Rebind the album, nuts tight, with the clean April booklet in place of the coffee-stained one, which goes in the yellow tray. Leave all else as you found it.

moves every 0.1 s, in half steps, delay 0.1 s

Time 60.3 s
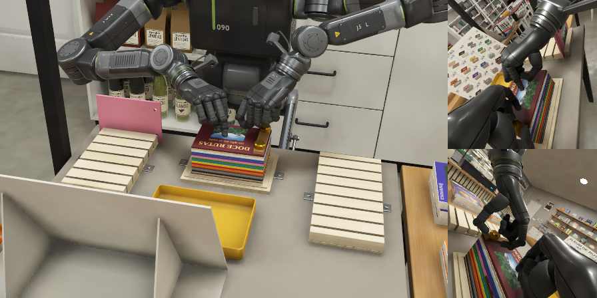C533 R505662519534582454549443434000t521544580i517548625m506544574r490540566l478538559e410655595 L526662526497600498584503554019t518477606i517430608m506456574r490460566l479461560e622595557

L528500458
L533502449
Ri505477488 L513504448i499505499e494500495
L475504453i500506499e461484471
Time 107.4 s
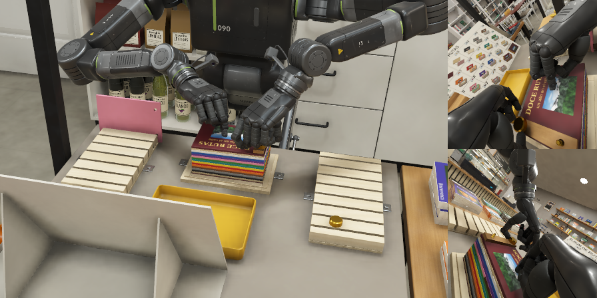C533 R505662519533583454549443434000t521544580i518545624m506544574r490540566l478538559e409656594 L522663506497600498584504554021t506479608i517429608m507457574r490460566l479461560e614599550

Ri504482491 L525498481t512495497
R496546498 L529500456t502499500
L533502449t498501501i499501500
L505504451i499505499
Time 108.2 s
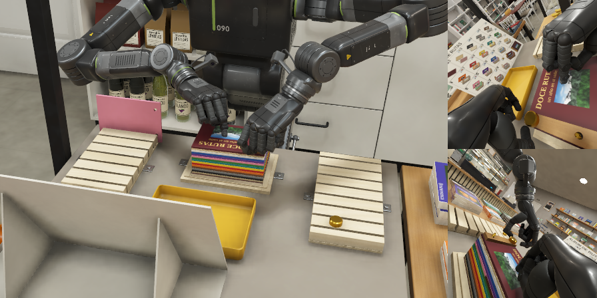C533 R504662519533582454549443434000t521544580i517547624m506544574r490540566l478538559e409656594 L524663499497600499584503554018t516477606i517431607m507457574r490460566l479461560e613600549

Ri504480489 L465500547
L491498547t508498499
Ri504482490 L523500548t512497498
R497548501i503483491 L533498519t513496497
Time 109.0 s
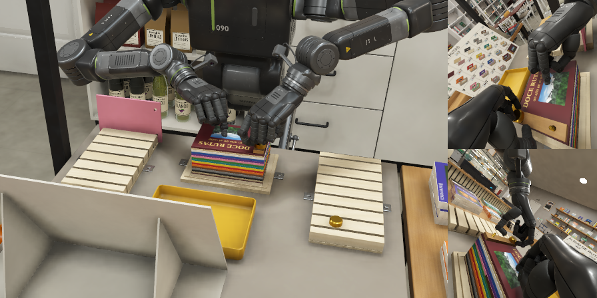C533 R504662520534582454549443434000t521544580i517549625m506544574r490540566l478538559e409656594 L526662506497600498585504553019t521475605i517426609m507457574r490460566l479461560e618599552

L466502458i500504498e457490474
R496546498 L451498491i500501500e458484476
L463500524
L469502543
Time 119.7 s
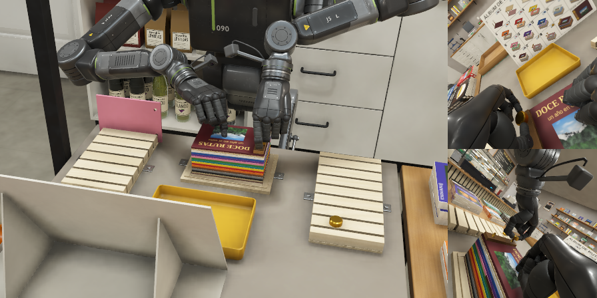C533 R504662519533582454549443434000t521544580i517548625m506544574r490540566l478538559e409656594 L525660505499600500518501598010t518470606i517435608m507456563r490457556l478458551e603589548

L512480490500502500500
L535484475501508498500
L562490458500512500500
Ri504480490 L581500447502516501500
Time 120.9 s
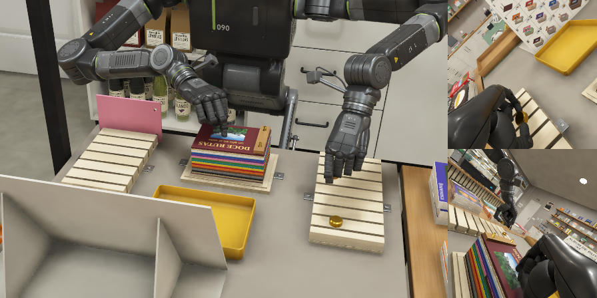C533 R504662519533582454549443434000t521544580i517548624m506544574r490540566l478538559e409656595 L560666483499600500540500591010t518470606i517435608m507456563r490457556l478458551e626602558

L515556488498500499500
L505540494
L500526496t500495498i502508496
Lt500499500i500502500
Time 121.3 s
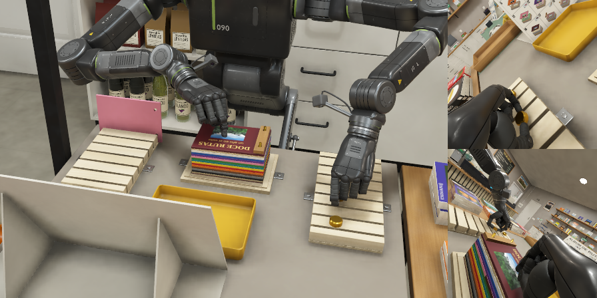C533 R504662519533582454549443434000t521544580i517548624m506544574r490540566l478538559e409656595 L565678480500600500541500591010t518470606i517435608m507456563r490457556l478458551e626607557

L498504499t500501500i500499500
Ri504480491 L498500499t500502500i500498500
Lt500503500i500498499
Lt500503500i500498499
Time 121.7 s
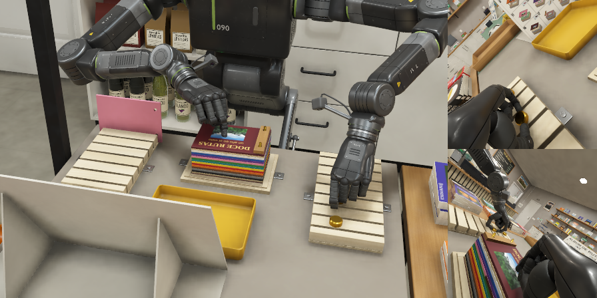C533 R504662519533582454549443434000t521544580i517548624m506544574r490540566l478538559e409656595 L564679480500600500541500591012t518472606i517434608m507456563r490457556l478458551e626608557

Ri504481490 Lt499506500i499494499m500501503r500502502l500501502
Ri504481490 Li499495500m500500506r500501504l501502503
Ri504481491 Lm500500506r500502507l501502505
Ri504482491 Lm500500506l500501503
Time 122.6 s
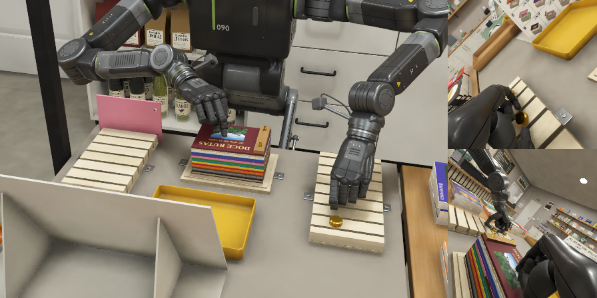C533 R504662519533582454549443434000t521544580i517548624m506544574r490540566l478538559e409656595 L564679480500600500541500591021t517479606i517428608m507457573r490459564l478461557e626608557

Lr500501501
hold
Ll501500501
L498500499
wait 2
R498534499 L497492496
R496520500 L496480498
R484494501 L496462500e504482506
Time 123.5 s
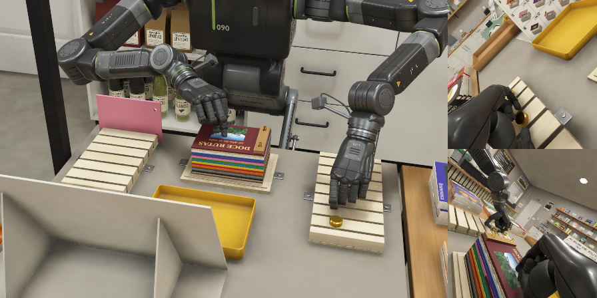C533 R504662519533583454549444434000t521544580i517548625m506544574r490540566l478538559e409655594 L564679480500600500541500591022t517479606i517428608m507457574r490460566l479461560e626607557

R466468505 L494444504t500503500i500497500e504474509
R442452513i503484492 L481428515t499504500e504470509
R429448520i500498499 L467422528t500502500e500470509
R439462518i499505503 L465430534t499505502i499495501
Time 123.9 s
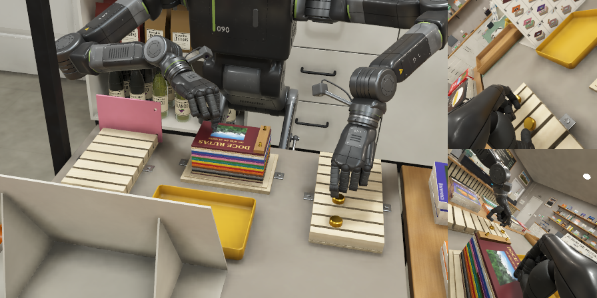C533 R500659519531585457550447431000t521544580i520535619m506544574r490540566l478538559e405650595 L564671480499600500540500591024t517480606i517426608m507457574r490460566l479461560e627603559

R461478511i499507503 L467442530t499503501i499497500
R482490504i499507503 L474460520t499504503i499496503
Ri499505502 L482476513
Ri499505502 L492488507
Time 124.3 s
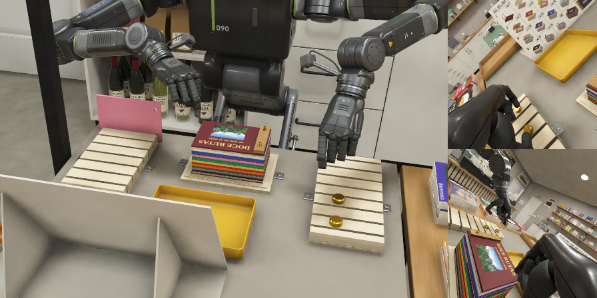C533 R490652522531585457550447432000t521543580i518543623m506544574r490540566l478538559e398644601 L557658486500600499540501591031t516485607i516422608m507457574r490460566l479461560e626599560

R499500502i499502501
Ri499501500
hold
hold
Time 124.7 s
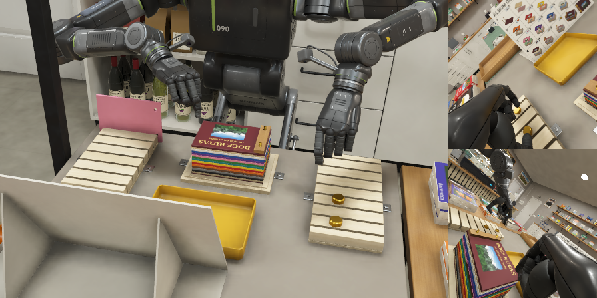C533 R489652522531585457550447431000t521544580i517547624m506544574r490540566l478538559e398644601 L555656487500600500541500591033t515486610i515420611m507457574r490460566l479461560e626598560

hold
Ri500499500
L499498506
R499500502i500500501
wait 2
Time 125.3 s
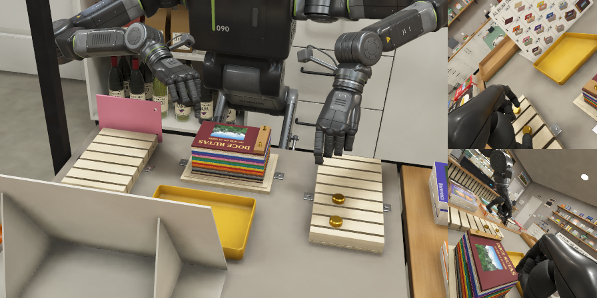C533 R489652522531585457550447431000t521544580i517547624m506544574r490540566l478538559e398644601 L555656487500600500541500591033t515486610i515420611m507457574r490460566l479461560e626598560

hold
Lt500502503i499497504
Lt502508510i499489511
Lt501517513i499481512
Lt500521510i501483508
Lt499516504i502488502
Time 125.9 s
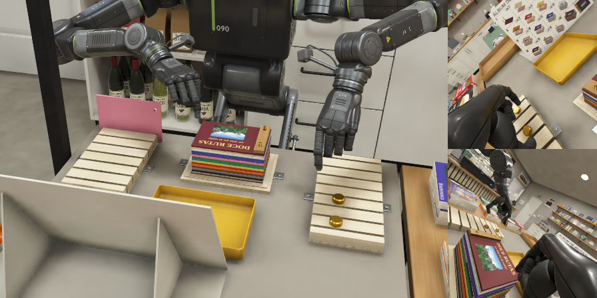C533 R489652522531585457550447431000t521544580i517547624m506544574r490540566l478538559e398644601 L555656487500600500541500591049t517495620i514407622m507457574r490460566l479461560e626598560

Li501495500
Lt499503499
hold
hold
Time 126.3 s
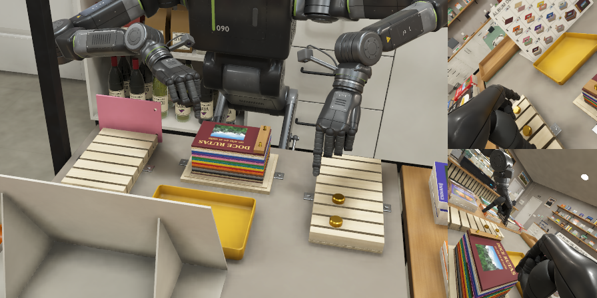C533 R489652522531585457550447431000t521544580i517547624m506544574r490540566l478538559e398644601 L555656487500600500541500591071t516511623i515395624m507457574r490460566l479461560e626598560

Rt500501507i499510503
Rt498493527i497528505
Rt495470542i497546502
Rt495447534i499547497
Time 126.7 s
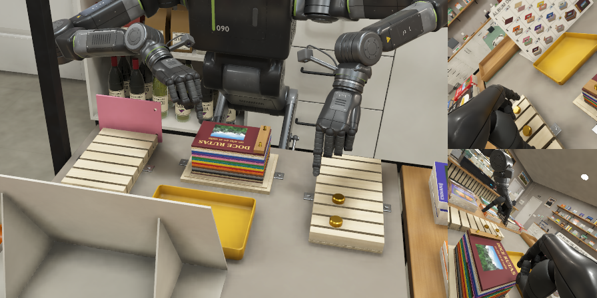C533 R489652522531585457550447431000t520542599i515565628m506544574r490540566l478538559e398644601 L555656487500600500541500591072t515512623i515395624m507457574r490460566l479461560e626598560

Rt496453515i500532495l501501500
Rt499472500
Rt499489498
hold
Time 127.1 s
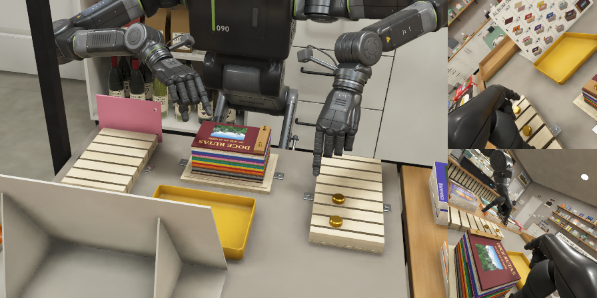C533 R489652522531585457550447431068t515491624i515605624m506544574r490540566l479539559e398644601 L555656487500600500541500591072t515512623i515395624m507457574r490460566l479461560e626598560

hold
R499498502504504497500t500501500i500499500 L492496512502498505500t500498501i500501501
R497498501509510496500t500502501i500498501 L482492522503496511500t500492502i500502501
R495496502517518493500t500505501i500497501r500500499 L466488543508492520500i500504501
R493494501524528488500t500507501i500493501 L451484560510486530500t500495501i500509501e513502514
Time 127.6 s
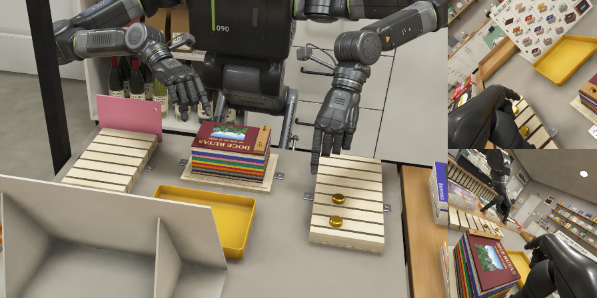C533 R489652522531586459547448428070t515489623i515604624m506544574r490540566l479539559e398644601 L554655489496600501539500592069t515510624i515396624m507457574r490460566l479461560e627599560

R490492502532536485500t500504501i500495501 L439480574510482537500t500493500e514500516
R490492502536540483500t500502501i500497501m500500499l500500499 L434480581514482539500t500491500i500508500
R488492501539542482500t500505500i500496500m500499500l500500501 L436492577513484536500i500505500
R487492498539542482500t500508500i500493500l500500501 L444508566510486532500t500494499i500505500
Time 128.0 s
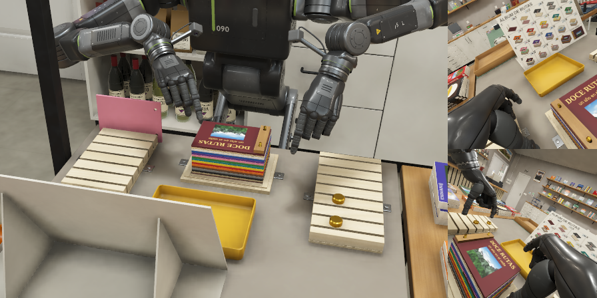C533 R488652522532590470524461411062t515494625i515599625m506544574r490540566l479539559e401645596 L542652503474596507529501596053t515499626i515406625m507457574r490460566l479461560e630599563

R487492498539542482500t500506500i500495500 L463522542508490520500t500498499i500506500
R487496498539542482500t500499500i501500500m500500499l501500499 L481524519504496509500t500497500
R491508500535536484500t500500499i500499500m500501500l501500500 L493516505t500499500i500502500
R496522500529530488500t500502500i500497500r500500501 Lt500498500i500502500m500500499r500500499l500500499
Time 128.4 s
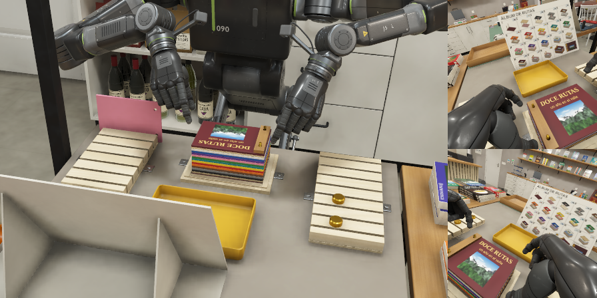C533 R486651522537591482497482402051t515501625i515592626m506543574r490540566l478539560e406643590 L534655512459591509522500598045t515494624i515413625m507457574r490460566l479461560e631602563

R499526502517518493500t500503500m500500501 L499500502t499500500m499500500r500499500l500501500
R502524501t500505500i500497500 Lt500499500i500502500l500500499
R501514503i500497500 Li499500500m500500501r500500501l500500501
R499506502500500500500t500504500i500497500
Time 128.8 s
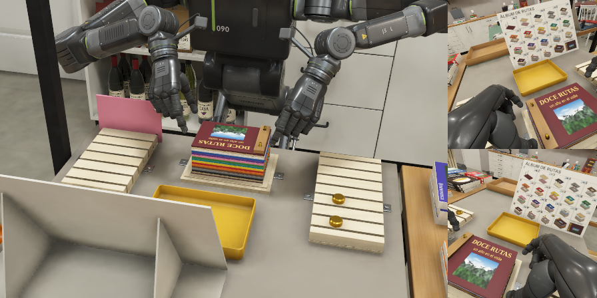C533 R485655522541591491478500402048t515503625i515589626m506544575r490540566l479539560e408644589 L533656512459591510522500598042t515493624i515415625m506457574r490459566l479461559e631603563

Rt500501500i500500499m500500499r500500499 Li500499500
R499498502i500500499l500500499
hold
Rt500501500i500498501
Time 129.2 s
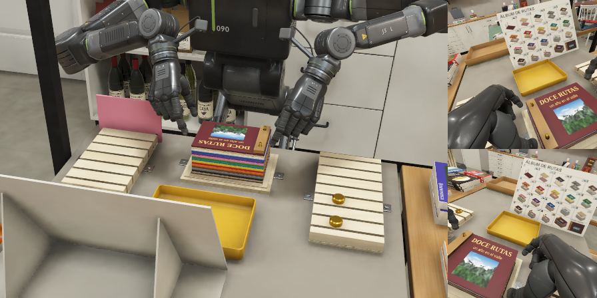C533 R485656522541591491478500402044t515507625i515587625m506544574r490540566l479539559e408645589 L533656512459591510522499598042t515492624i515414625m506457574r490460566l479461560e631603563

Ri500498501r500500501
R499496502i500497500r500501500 L499496502
Rm500500499
R499496502r500500499l500500499
Ri500501500m500500501r500500501l500500501 L499496502
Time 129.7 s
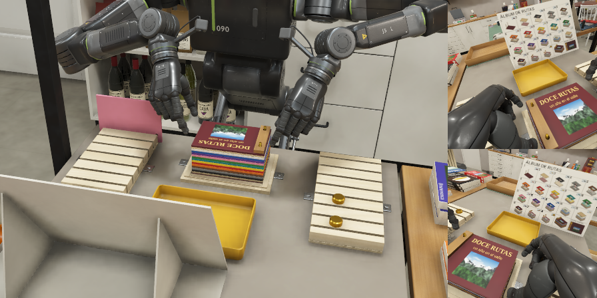C533 R485656522541591491478500402041t515507625i515584625m506544573r490540566l479539559e408645589 L534656512459591510522499598042t515492624i515414625m506457574r490460566l479461560e631603563

Rr500500501
hold
R499504502 L498504504
R501514503 L498514504
R501530503 L496530503
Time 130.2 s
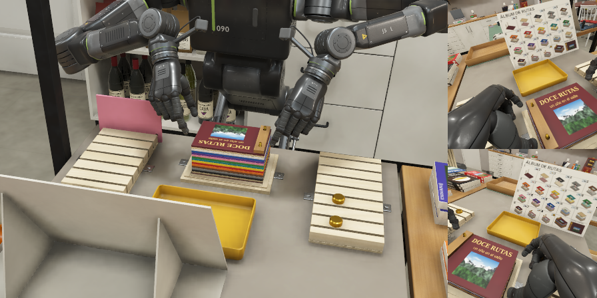C533 R486657522541591491479500402042t515508625i515585625m506544574r490540566l479539560e408645589 L533657512459591510522500598042t515492624i515414625m506457574r490460566l479461560e631603563

R501544503 L496544503
R505546503 L492546503e491512486
R513530500500502500500 L486530506499500502500e487504486
R519512498 L481512506
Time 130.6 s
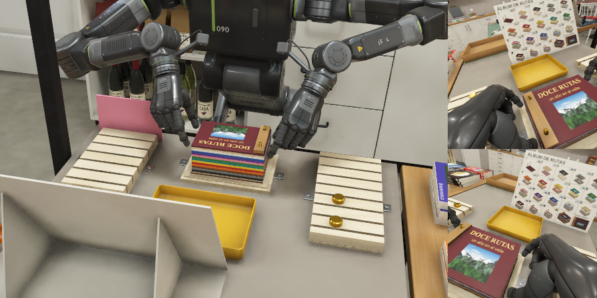C533 R486665522541591491478500402042t515508625i515585625m506544574r490540566l479539560e408649591 L532665512459591510522499598042t515492624i515414625m506457574r490460566l479461560e630605561

R517500498 L481500506
R513500500t501501500 L485500508
Ri501501500
hold
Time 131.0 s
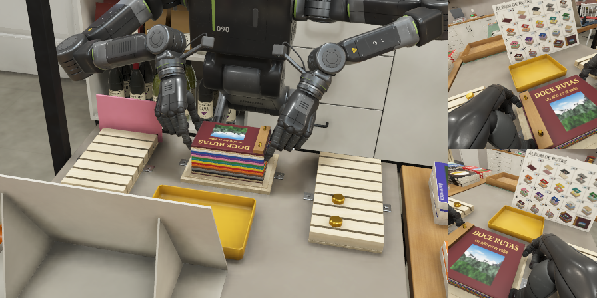C533 R489666522541591491477500403042t511507624i513585625m506544574r490540566l479539560e410650589 L530666512459591509521500598042t511492624i513414625m506457574r490460566l479461560e628605560

R508502502498498499500 L490500506
Rt505501500 Lt505500500i503501501
Rt505502500i503501501 L490498506
R508494502t506502500 L490492506t506500500i504502501
R508484502 L490482506
R508468502t507502501i504500501 L490466506t506501500
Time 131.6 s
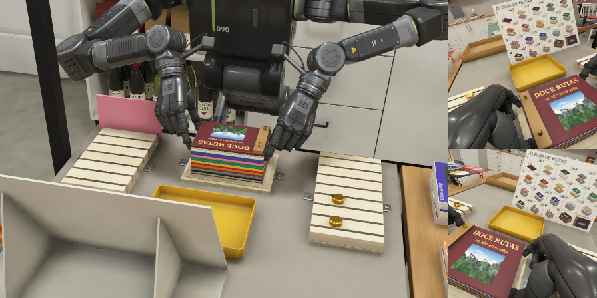C533 R488665522540591491477500403042t511508624i513586625m506544574r490540566l479539560e410649589 L530666512459591509521500598041t512491624i513413625m506457574r490460566l479461560e628605559

R507454504 L490452506t507501501i505503501
R509456505i505500501 L491456509
R509468505t505502500i502500500m500500499r500500499l500500499 L491468509t507501500i505502500
R510482503t504501500 L490482506t506500500i504501500
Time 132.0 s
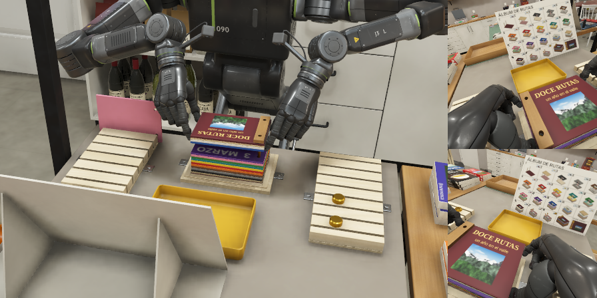C533 R488659522540591491477500403041t511509624i514587626m506544574r490540566l479539560e411646587 L531659512459591509521500598042t513492624i514414626m506457574r490460566l479461560e628603561

Rm500500498r500500498 Lt503499500i502500500m500500499r500500499l500500499
R508494502l501500499 Lt502498500i501501500
L489494508t502499500r500500498l500500498
Lm500500499
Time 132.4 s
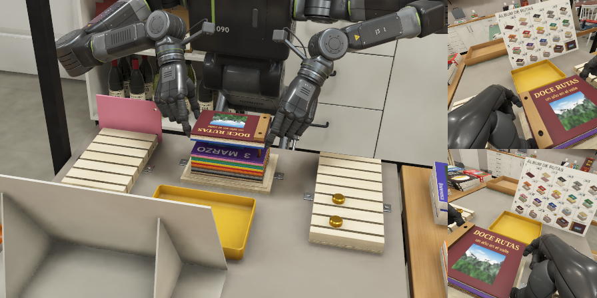C533 R489657522540591491477500403041t511509624i513587625m506544573r490540565l478539559e411645586 L530658512459591509521500598041t512491624i513413625m506456574r490460566l478461559e629602561

R507502504 L492498507
R508510502 L493508505
R508520502 L491518504
R506526501 L490526506
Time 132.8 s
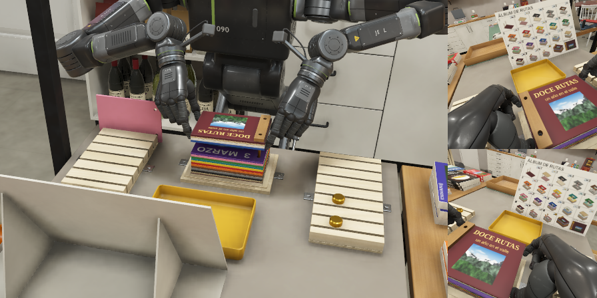C533 R489658522540591490477500403041t511509624i513587625m506544572r490540564l479539558e411645586 L530658512459591509521500598041t511491624i513413625m506456573r490460564l478461558e629602561

R504528502 L493528505
R500526504 L498530508i502502501e496506495
R495522504i502499500e494516515 L503526504500502500500e499506497
R488514505 L508514502
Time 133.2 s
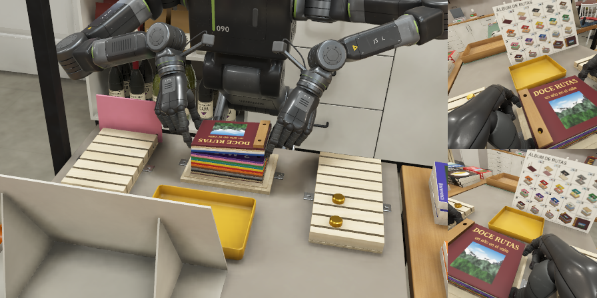C533 R489664522541591491477500403041t512509624i514587625m506544572r490540564l479539558e410648589 L530664512458590509521500598041t512491624i513414625m506456573r490460564l478461558e628605560

R488510505 L511510501
Ri500499500
R496500503t500498500m500500502r500500502l500500501
Lt500501501i500499500m500500502r500500502l501500502
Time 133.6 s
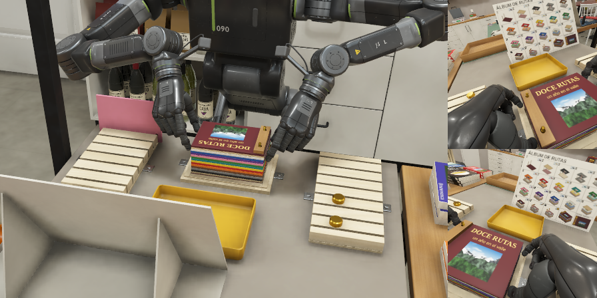C533 R487666522541591491478500402040t515510624i515586625m506544572r490540564l479539558e409650591 L532667512458590509522500598040t515491624i515415626m506456573r490460564l478461558e629606561

hold
Lt500501500
hold
R504498500 L495498502
R510498498 L489498503
R513498497 L485498503
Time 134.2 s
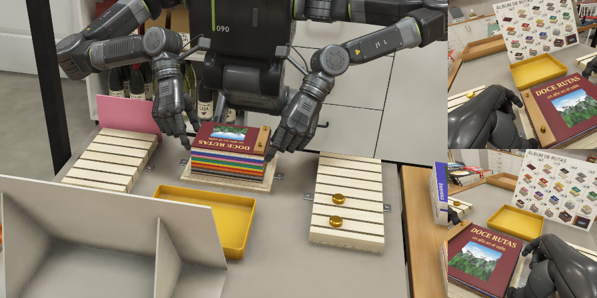C533 R487667522541591491478500402041t515508624i515586625m506544574r490540566l479539559e409650591 L532667512458590509522500598042t515492624i515415626m506456575r490460566l479461560e629606560

R512498499 L487498504
R512498499 L487498504
Lt503499500i502499500
Ri502500500
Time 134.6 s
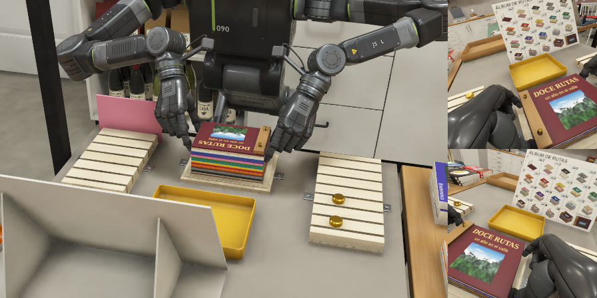C533 R488667522541591491477500403042t512508624i513585625m506544574r490540566l479539559e410650589 L531667512459591509522500598042t512493624i513415625m506456575r490460566l479461560e628605559

Rt505501501 Lt505499501
Li503499500
R506498501t506501501i503500501 L490496506t506498501
R506490501 L490488506i504499500
R508478502t507501500i504500501 L490476506t507498500
R508462502 L491460504t507499500i504500501
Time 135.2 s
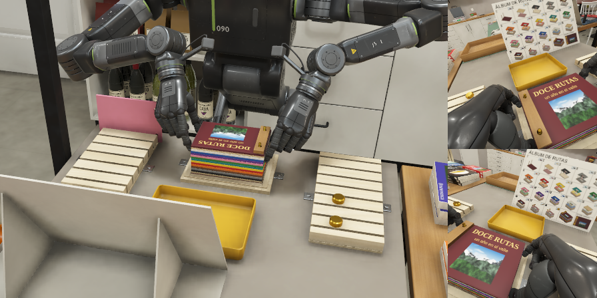C533 R488666521540591491477500403042t511508625i513585625m506544574r490540566l479539559e410650589 L530667512459591509521499598042t512492625i513414625m506456575r490460566l479461560e628605559

R509454505t508501500i504500500 L490452506t508499500i505501501
R509458505t508501500i504500500 L490456506t508499500
R510470503t509501500 L488468505t508499500i505501501
Rt509501500 L488482505t509499500
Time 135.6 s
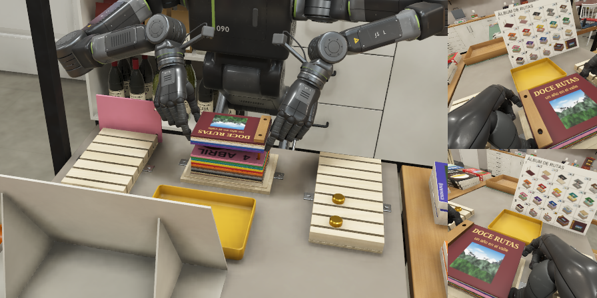C533 R488660522540591491477500403041t512508624i514586625m506544574r490540566l479539559e411646587 L531660512459591509521500598042t513492624i514414625m506456575r490460566l479461560e628603560

R509490500t510501500i505499500
Lt510499500
R510494503t511501501
Ri504499501
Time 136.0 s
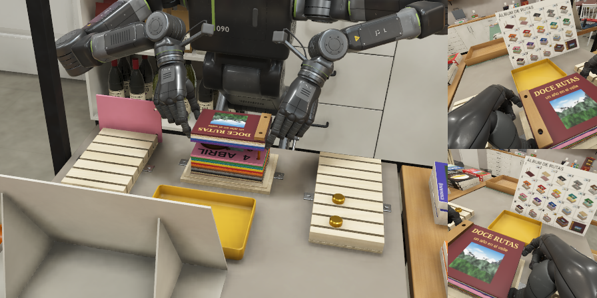C533 R488658521540591491477500403042t513508624i515586625m506544574r490540566l479539559e411645587 L531658512459591509521500598042t513492624i515414626m506456575r490460566l479461560e629603561

R512488504 L487486507t510499500
R513478502t511502500 L487476507i504501500
R522466500 L500464504t511499500e504486509
R539458498 L514458503e513488518
R569464493e553486453 L544466498e531500536
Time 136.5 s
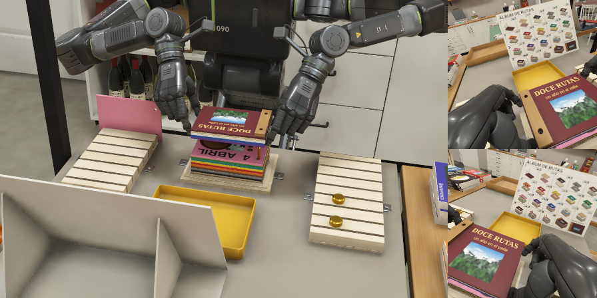C533 R488655521540591491477500403041t514508624i515586625m506544574r490540566l479539559e411643585 L531655512459591509521500598042t514492624i515414625m506456575r490460566l479461560e629601562

R599480488 L573482493t510499501
R618496484t510501500 L591494488
R621496483i503498501 L596496489i504502501
R620496485e586468450 L596496489t509499500
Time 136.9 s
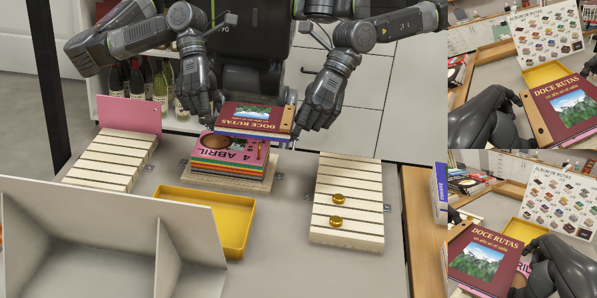C533 R500652519540591491477500403041t513508624i516586625m506544574r490540566l479539559e423641576 L543652510459591509521500598042t514492624i515414625m506456575r490460566l479461560e638605572

R619496487 L593496489t508500500
R619494487i503498500 L593496489t503500500i501502500m500500499r500500499l500500499
R619496487 L593498489t501501500i500502500
R615504487t509502500e594472474 L590506490m500500498
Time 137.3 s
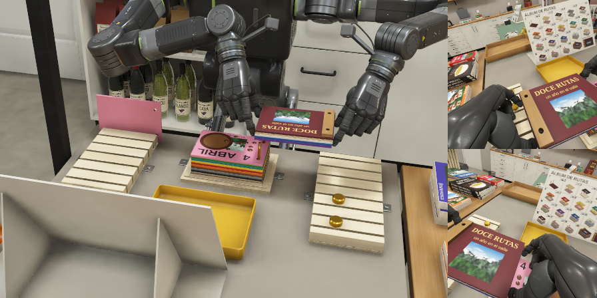C533 R522652515539591491477500403041t513508624i515586626m506544574r490540566l479539559e440635567 L565652506459591509521500598042t514492624i515414626m506456575r490460566l479461560e645612583

R606516487e581454479 L584518489t503500500r500500499l500500499
R589534489e564452485 L567534492
R571546494i502499500e552462491 L550548494
R556558495e543476495 L535560498
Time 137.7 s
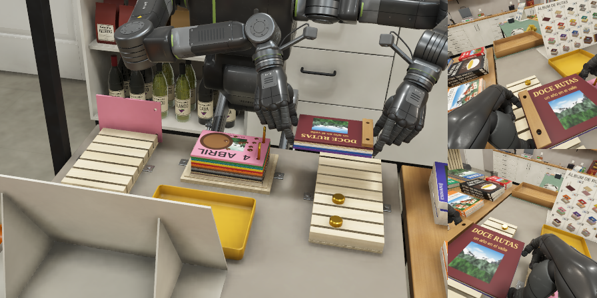C533 R544656511539591491477500403042t514508624i515585626m506544574r490540566l479539559e455628563 L586656502459591509521500598041t511491624i512414625m506456573r490460565l479461558e649617590

R547562497t507503501e541500499 L527564500
R539558498 L520560501
R531550500 L513552502
R521536502 L503538504
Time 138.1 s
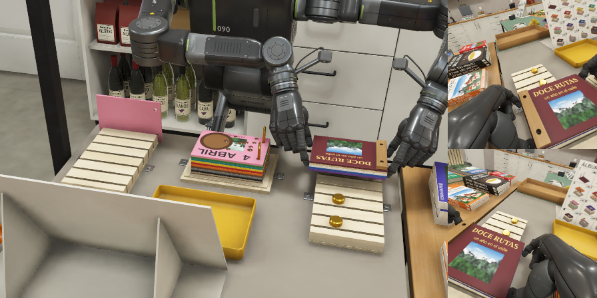C533 R552669510540591491477500403042t514508625i515585625m506544574r490540566l479539559e461627562 L594669501459591509521500598041t510491624i512413625m506456572r490460565l479461558e649618592

R513522502t507503500 L493526505500502500500
R508510502 L488512505
hold
R509496505t506504499
